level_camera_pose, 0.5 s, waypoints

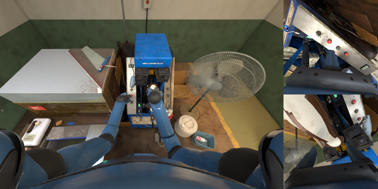R 101 626 472, 13 70 71, -92 -18 34, 94. L -134 819 561, 10 75 65, -45 -55 70, 0. Head 0 54. Camera 1746, 0 81 58, 100 0 0
R525656368513570571408482534094 L467705390510575565455445570000 E500500

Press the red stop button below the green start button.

R525659365500566575400501500094 L470713393505569572433449554000 E501500
